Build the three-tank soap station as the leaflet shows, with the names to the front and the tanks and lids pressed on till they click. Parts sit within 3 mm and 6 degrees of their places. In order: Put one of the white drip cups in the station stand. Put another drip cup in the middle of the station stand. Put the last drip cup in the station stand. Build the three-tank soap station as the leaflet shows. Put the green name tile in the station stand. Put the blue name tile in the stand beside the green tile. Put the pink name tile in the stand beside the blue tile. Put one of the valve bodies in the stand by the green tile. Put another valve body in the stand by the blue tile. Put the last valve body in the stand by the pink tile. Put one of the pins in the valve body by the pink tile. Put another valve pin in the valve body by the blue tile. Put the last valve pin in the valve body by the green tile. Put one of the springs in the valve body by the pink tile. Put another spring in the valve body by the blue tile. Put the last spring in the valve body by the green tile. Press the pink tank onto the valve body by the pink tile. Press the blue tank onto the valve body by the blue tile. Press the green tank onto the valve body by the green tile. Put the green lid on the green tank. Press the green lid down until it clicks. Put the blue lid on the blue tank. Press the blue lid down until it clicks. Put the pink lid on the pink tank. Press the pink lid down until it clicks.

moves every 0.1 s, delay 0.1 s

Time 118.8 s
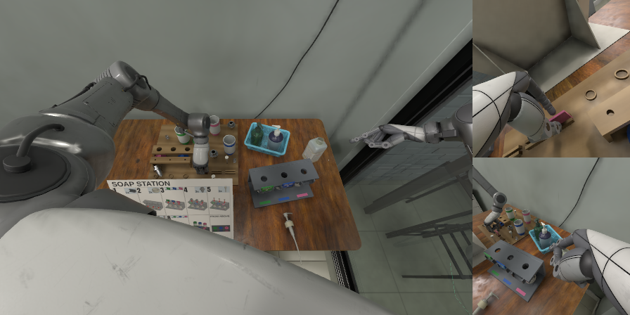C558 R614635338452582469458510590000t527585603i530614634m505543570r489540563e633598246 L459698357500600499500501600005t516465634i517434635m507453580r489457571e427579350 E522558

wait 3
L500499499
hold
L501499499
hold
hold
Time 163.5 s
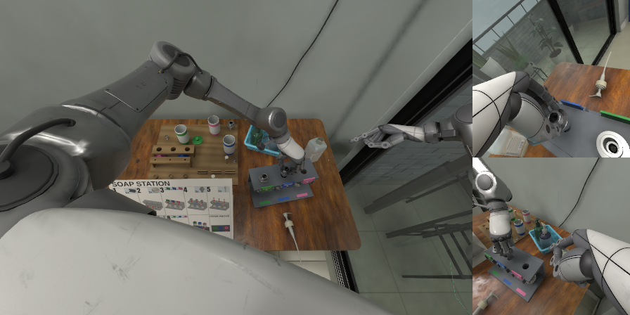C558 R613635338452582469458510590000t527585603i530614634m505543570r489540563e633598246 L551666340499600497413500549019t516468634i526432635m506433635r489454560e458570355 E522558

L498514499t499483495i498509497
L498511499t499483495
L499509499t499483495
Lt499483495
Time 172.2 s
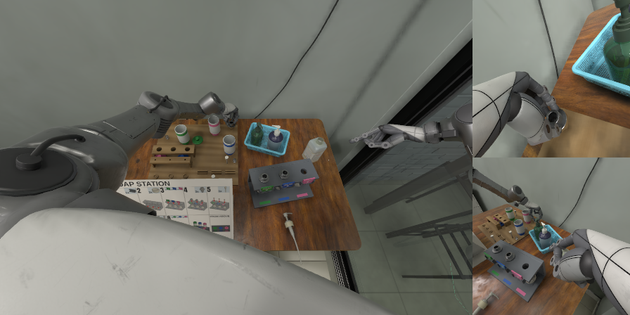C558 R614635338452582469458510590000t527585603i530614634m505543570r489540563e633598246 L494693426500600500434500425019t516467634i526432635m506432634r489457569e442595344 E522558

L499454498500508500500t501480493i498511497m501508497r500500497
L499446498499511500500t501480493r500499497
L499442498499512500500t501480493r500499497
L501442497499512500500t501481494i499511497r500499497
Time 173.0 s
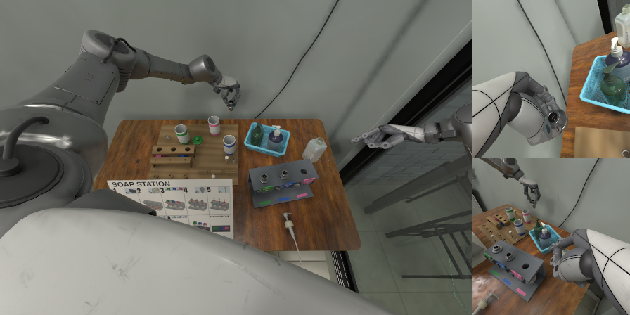C558 R614636338452582469458510590000t527585603i530614634m505543570r489540563e633598246 L495654424500600501415500447019t516467634i526432635m506432635r489455561e424562354 E522558

L535481463499515500500t500483495
L538494459499514500500t500483495r500499500
L539501459499514500500t500483495
L539504458499513500500t500484495i499508498
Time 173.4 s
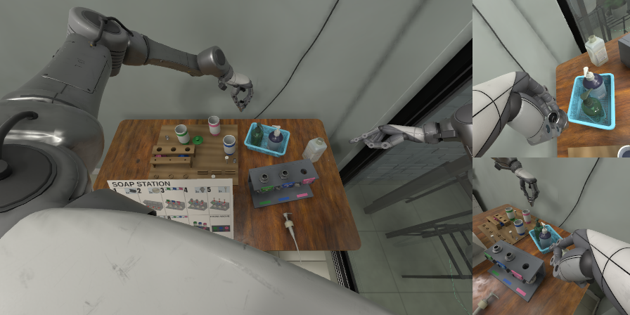C558 R614636338452582469458510590000t527585603i530614634m505543570r489540563e633598246 L509645410500600501406500466019t516468634i526432635m507432635r489453560e426554355 E522558

L538503459499512499500t500484495
L538503459499512499500t500484495m499506497
L537504459499512500500t500484495
L538504459500512500500t500485495
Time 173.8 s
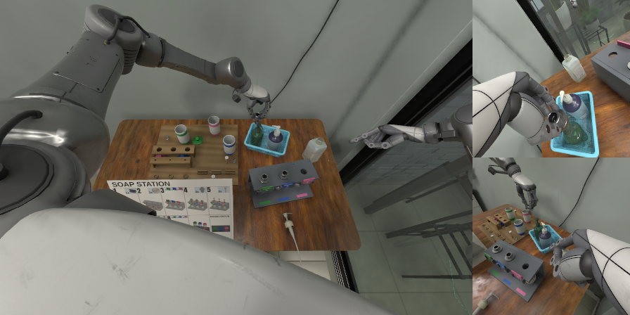C558 R614636338452582469458510590000t527585603i530614634m505543570r489540563e633598246 L525647393500600500401500484020t516468634i526432636m507432635r489453560e434554357 E522558

L538504459500512500500t500484495m500506498
L538504459500512500500t500483495i498509497m500507498
L538504459500512500500t501481494i498510497
L537504459500512499500t500481494m500508497
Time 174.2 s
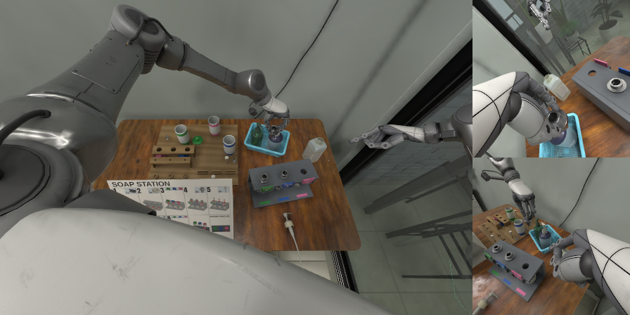C558 R613636338452582469458510590000t527585603i530614634m505543570r489540563e633598246 L541650376500600501400500502019t516468634i526432636m506431635r489453560e446554358 E522558

L537504459500511499500t500481494
L536504460500511500500t500482494
L536505461500511500500t500482494i498509497m500507497
L534509462499511500500t500482494
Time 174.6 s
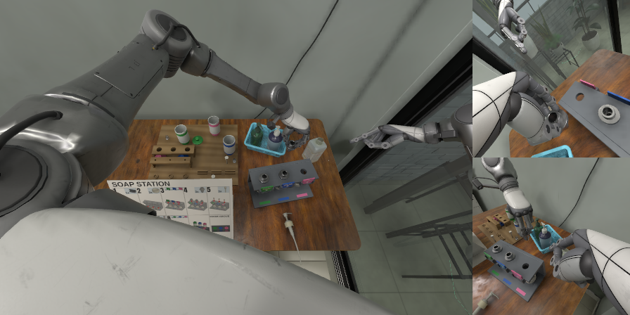C558 R613636338452582469458510590000t527585603i530614634m505543570r489540563e633598246 L558652359500600501402500519019t516468634i526432635m507432635r489453560e461556357 E522558

L531514466500511500500t500482494
L523519474500511499500t500482494
L513521484500510499500t500481494i499510497
L504516492500507499500t500481494m500508497
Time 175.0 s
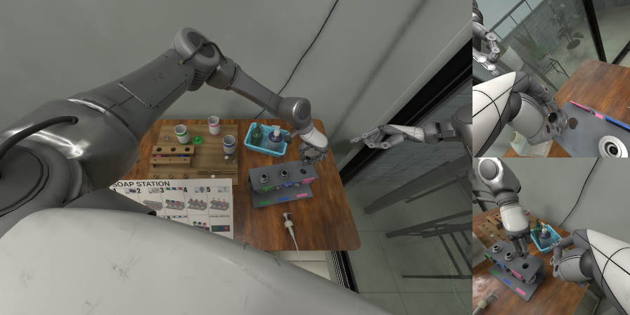C558 R613636338452582469458510590000t527585603i530614634m505543570r489540563e633598246 L571658345499600500406500535019t516468634i526432635m507432635r489453560e474564353 E522558

Lt500480494
Lt500481494
L499498499t500481494
Lt500482494i498509497m499507497
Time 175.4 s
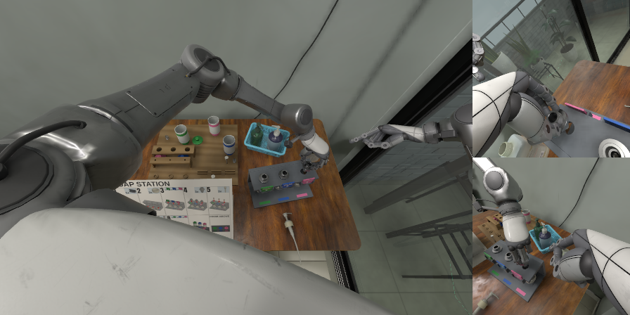C558 R613636338452582469458510590000t527585603i530614634m505543570r489540563e633598246 L573663343500600500409500541019t516468634i527432635m507432635r489453560e476570351 E522558

Lt500482494
Lt500483494
L498499501t500482494
L498500501t500481494
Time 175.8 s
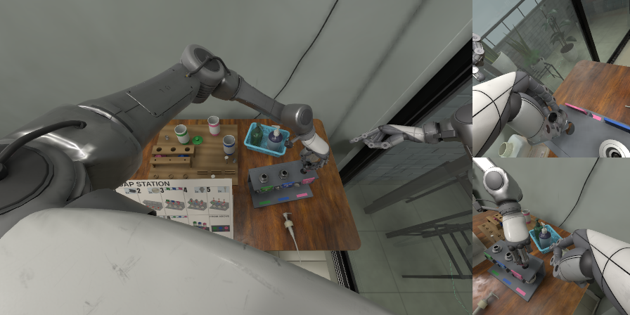C558 R613636338452582469458510590000t527585603i530614634m505543570r489540563e633598246 L573663344500600500409500541019t516468634i526432635m506432635r489453560e476570351 E522558

Lt500480494i498510497m500508497
L498499499t500479493
Lt500479493
Lt500480493
L497500499499500500500t500480494
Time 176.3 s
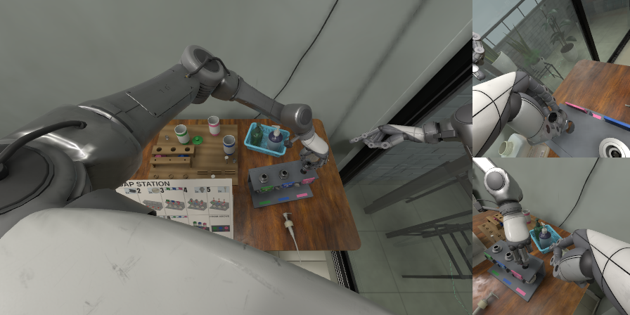C558 R613636338452582469458510590000t527585603i530614634m505543570r489540563e633598246 L572663344500600500409500541019t516468634i526432635m506432635r489453560e476570351 E522558

L496502498498500499500t500480494m500507497
L496506498t500480494
L497510499t500481494
L499512499t500482494i498509497m500507498
